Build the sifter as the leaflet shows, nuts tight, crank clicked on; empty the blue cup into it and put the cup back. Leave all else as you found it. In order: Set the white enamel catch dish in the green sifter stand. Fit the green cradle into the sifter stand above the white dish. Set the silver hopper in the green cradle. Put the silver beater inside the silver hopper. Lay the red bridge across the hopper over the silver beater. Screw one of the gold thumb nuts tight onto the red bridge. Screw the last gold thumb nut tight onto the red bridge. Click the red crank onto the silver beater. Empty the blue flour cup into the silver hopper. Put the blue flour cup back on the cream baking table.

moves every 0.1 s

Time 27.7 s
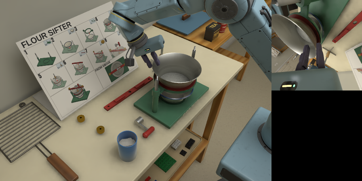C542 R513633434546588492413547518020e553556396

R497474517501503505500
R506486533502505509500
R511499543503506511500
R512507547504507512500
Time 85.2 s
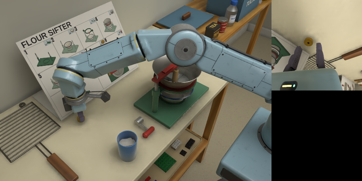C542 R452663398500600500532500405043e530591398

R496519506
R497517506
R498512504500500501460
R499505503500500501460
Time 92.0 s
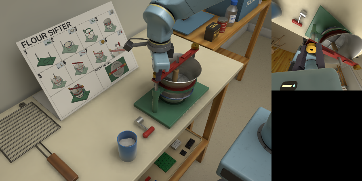C542 R516626413499600500499500600026e583535388

hold
R500500500
hold
R500501500500500500511
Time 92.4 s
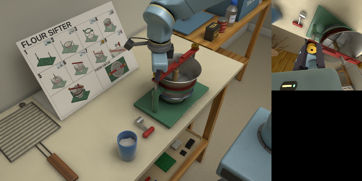C542 R516626413499600500503500600025e583535388

hold
R500500500
hold
R499499500500493500500
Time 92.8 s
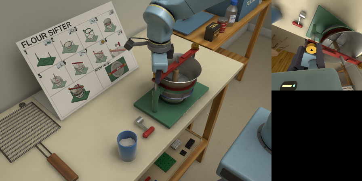C542 R516626413499600500502500600036e583535388

R496497501500478500500
R494497501500463500500
R494498499501453500500
R494500497501449500500
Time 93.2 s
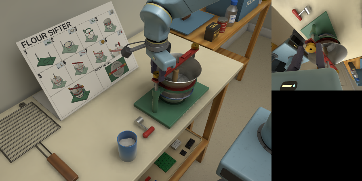C542 R513625413499600500446499584036e582536390

R495500495500447500500
R495500495500447500500
R497500494500444500500
R498501493500443500500
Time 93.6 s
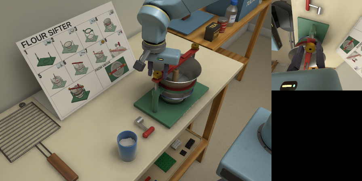C542 R512625410499600500401499517036e582536393

R500501492500444500500
R501500492501446500500
R503499493501446500500
R504500494500446500500
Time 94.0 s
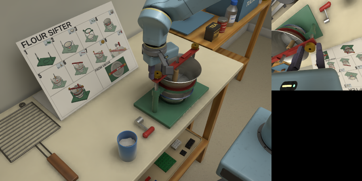C542 R512625407499600500420499439036e583536396

R506501495500447500500e506499510
R507500496500446500500
R507500498500447500500
R507500499500448500500
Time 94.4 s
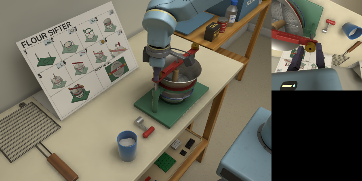C542 R515625405499600500489500401036e586536399

R507500500500449500500
R507500502500449501500
R506500503500449501500
R506500504500449500500
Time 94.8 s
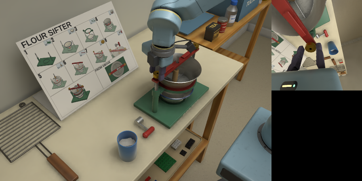C542 R518625406499600500562501421036e589535402

R505500505501448500500
R503500506500448500500
R502500507500449500500
R501501508500449500500
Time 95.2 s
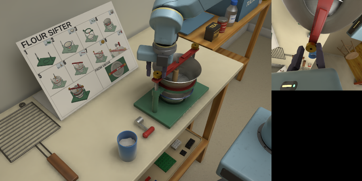C542 R519625409499600500599501488036e591536407

R500500507500448501500
R498500507500447501500e502506520
R497500505500453500500
R496500504500461500464
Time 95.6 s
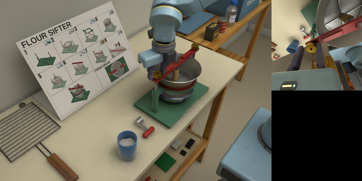C542 R519625412499600500582501558036e592538414

R496500501500475500500
R498501500500493500500
R500501498500513500500
R501501496500530500500
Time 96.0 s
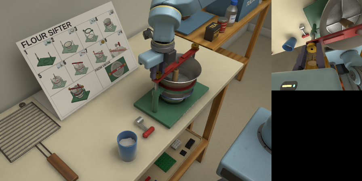C542 R518625412499600500582501558025e591539416

R502501495500543500500
R501501494500550500500
R500501493500554500500
R499501493499553500500
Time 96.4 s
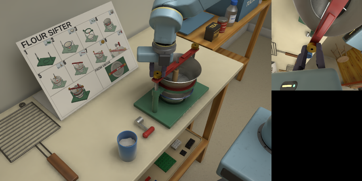C542 R519625409499600500599501487025e591536409

R497501493499552500500
R496501494499551500500
R495501494499551500500
R494501495499552500500
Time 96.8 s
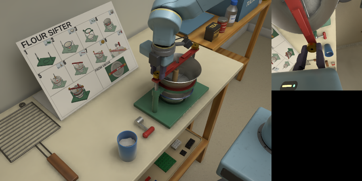C542 R518625407499600500561501421025e590535403

R493501496499552500500
R493500497499552500500
R492500498499552500500
R492500500499552500500
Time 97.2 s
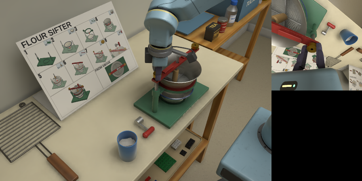C542 R516625406499600500488500401025e587535399

R492500501499553500500
R492500502499554500500
R493500503500554501500
R494500504500554501500
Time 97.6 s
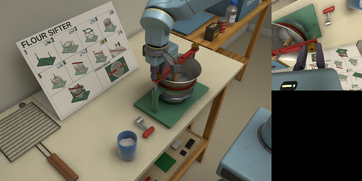C542 R513625408499600500420500440025e584536396

R495500505499553501500
R496500506499554501500
R498500506500555500500
R499500506500555500500
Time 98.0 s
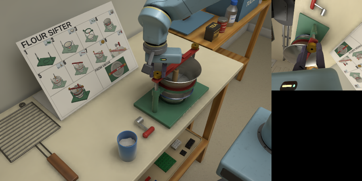C542 R513625410499600500402499518025e583536393

R500500506500554501500e500500497
R502500506500554501500
R503500505499554500500
R504500504499554500500
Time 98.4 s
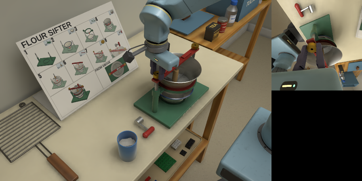C542 R514625412499600500445500584025e582536391

R504500503500552501500
R504500501500545500500
R503500500500534500500
R501500500500518501500
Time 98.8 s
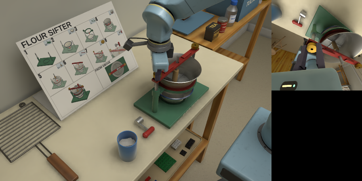C542 R516626413499600500501500600025e583535388

hold
hold
R499500500500500500511
hold
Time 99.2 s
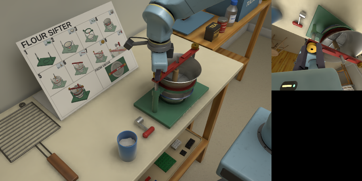C542 R516625413499600500503500600027e583535388

hold
R500500499
R500500499500498500500
R499500500500487500500
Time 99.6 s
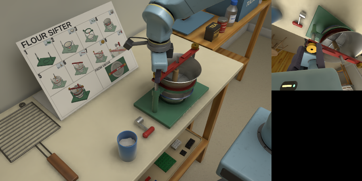C542 R515626413499600500500500600036e583535388

R496499502500472500500
R494499501500459500500
R494500499500450500500
R495500496500448500500
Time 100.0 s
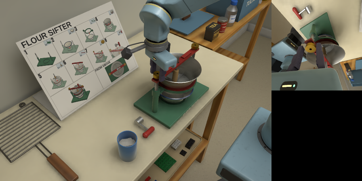C542 R513625413499600500440499580036e582536391

R495500494500446500500
R496500494500445500500
R497500493500444500500
R499500493501444500500
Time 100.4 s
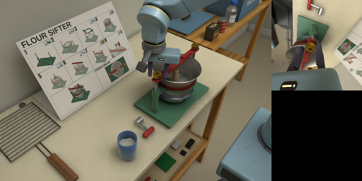C542 R511625410499600500400499509036e582536394

R501500492501445500500
R502500493500445500500
R503500494500446500500
R505501494500446500500
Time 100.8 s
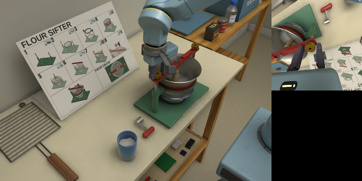C542 R512625407499600500426499433036e584536396

R506500495500447500500
R506500497500447500500
R507500498500447500500e507499510
R507500499501448500500
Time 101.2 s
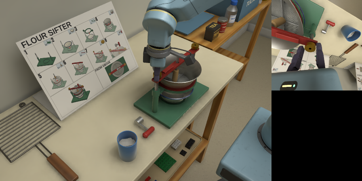C542 R515625405499600500497500400036e586535399

R507500501500448501500
R507500502500449501500
R507500504500448500500
R505500505500449500500
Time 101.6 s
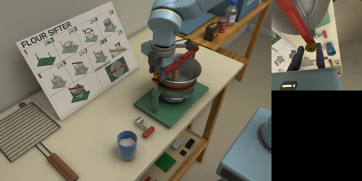C542 R518625407499600500568501426036e590535403

R504501506500448500500
R503500506500448500500
R502500507500448500500
R501500507500449501500
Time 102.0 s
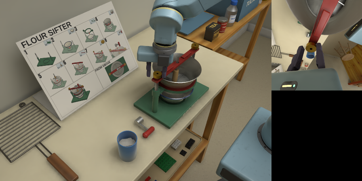C542 R519625409499600500600501496036e591536408

R499500507500447501500
R498500507500449500500e500506520
R496501505500455500500e499507520
R496500503500466500464
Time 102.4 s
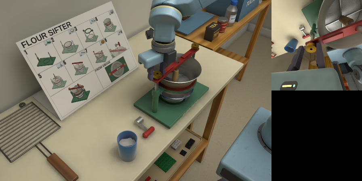C542 R518625412499600500579501562035e592538415

R497500500500483500500
R499500499500501500500
R500500498500520500500
R501501496500535500500
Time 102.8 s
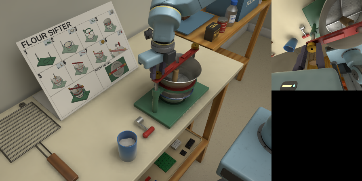C542 R518625411499600500585501553025e591539416

R501501495500547500500
R501501494500553500500
R499501494500554500500
R498500494500553500500
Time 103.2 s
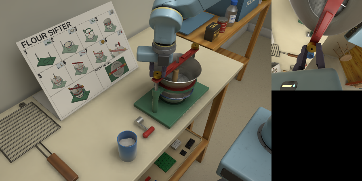C542 R519625409499600500598501480025e591536408

R497500494500553500500
R496500494500553500500
R495500495500553500500
R494500496499552500500
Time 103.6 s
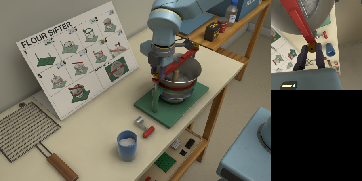C542 R518625407499600500556501417025e589535403

R493500497499553500500
R493500498499553500500
R492500499499552500500
R492500501500553500500
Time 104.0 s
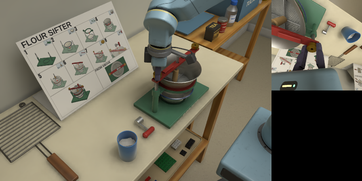C542 R515625406499600500480500402025e587535399

R493500502500554500500
R493500503500554500500
R494500504499554500500
R495500505499555500500
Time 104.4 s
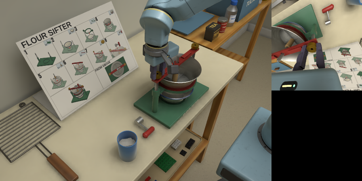C542 R513625408499600500415499447025e584536396

R496500506500554500500
R497500506500555500500
R498500506500555500500
R500500506500556500500
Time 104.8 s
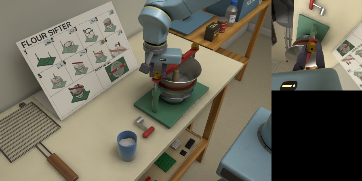C542 R513626410499600500403499525025e582536393

R501500506500556500500e500500497
R502500505500554500500
R503500504500555500500
R504500503499555500500
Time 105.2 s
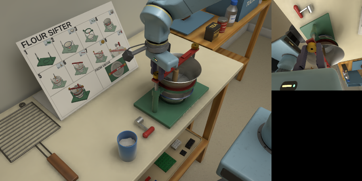C542 R514626412499600500452499588025e582536391

R504500502499550500500
R503500501500542500500
R502500500500528501500
R500500500500512501500
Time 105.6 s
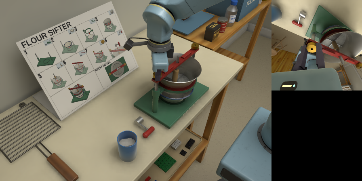C542 R516626413499600500502500600025e583535388

hold
R499500500
R499500500500500500511
hold
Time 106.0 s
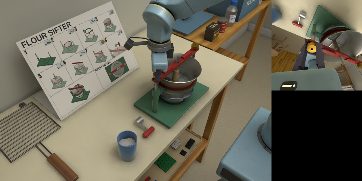C542 R516626413499600500503500600030e583535388

hold
hold
hold
R498499500500489500500
R496499502500473500500
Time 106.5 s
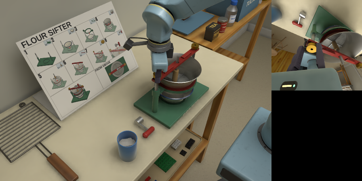C542 R515626413499600500496500600036e583535388

R495499501500459500500
R494500499500451500500
R494500497500448500500
R495500495500446500500
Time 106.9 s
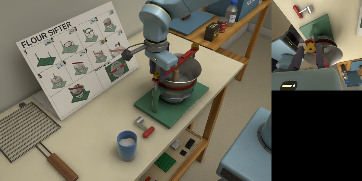C542 R513625413499600500433499575036e582536391

R496500494500445500500
R497500493500445500500
R499500493500445500500
R501500492501446500500
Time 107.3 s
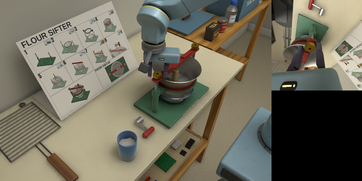C542 R511625410499600500400499501036e582536394

R502500493501445500500
R503500493500446500500
R505500494500446500500
R506500495500446500500
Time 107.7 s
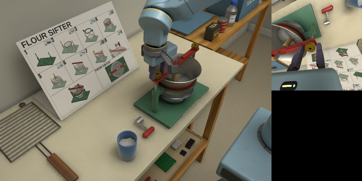C542 R513625407499600500431499427036e584536397

R506500497500447500500
R506501498500447500500
R507501499500447500500
R508500501500449501500e508499510
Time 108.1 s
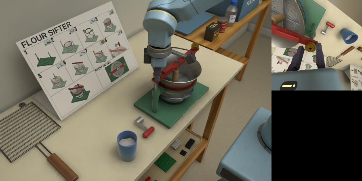C542 R516625406499600500505500400036e587535399

R507500503500449501500
R506500504501449500500
R505500504501448500500
R505500505500448500500
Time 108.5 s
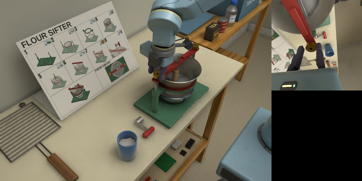C542 R518625407499600500573501432036e590535403

R504500506500448500500
R502500507500448500500
R501500507500448500500
R499500507500448500500
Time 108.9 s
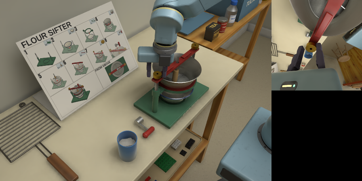C542 R520625410499600500600501503036e591536409

R498500506500450500500
R496500505500455500500
R496500503500464500464e498507517
R497501501500480500500
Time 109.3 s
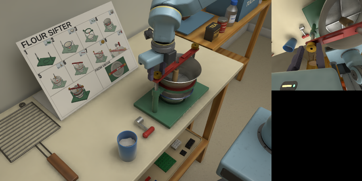C542 R518625412499600500576500565036e591539416

R498501500499497500500
R500500498499517500500
R501500496500533500500
R501500495500545500500
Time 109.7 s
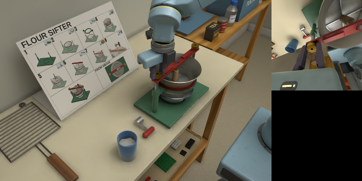C542 R518625411499600500587501549025e591538414

R501500494500551500500
R500500494500554500500
R499500494500554500500
R497500494500553500500
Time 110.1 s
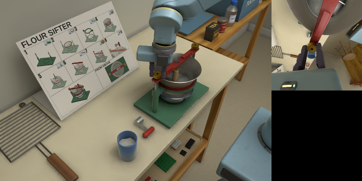C542 R519625409499600500597501474025e591536407

R496500494500553500500
R495500495500552500500
R494500496500551500500
R493500497500553500500
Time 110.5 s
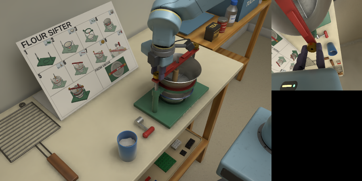C542 R518626407499600500550501414025e589535402

R492500498499552500500
R492500499499551500500
R492500500499552500500
R492500502499554500500
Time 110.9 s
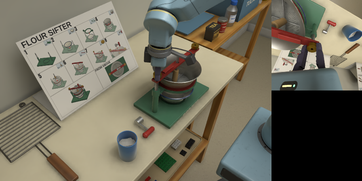C542 R515626406499600500475500403025e586535398

R492500503499555500500
R493500504499554500500
R494500505500555500500
R495500506500555500500
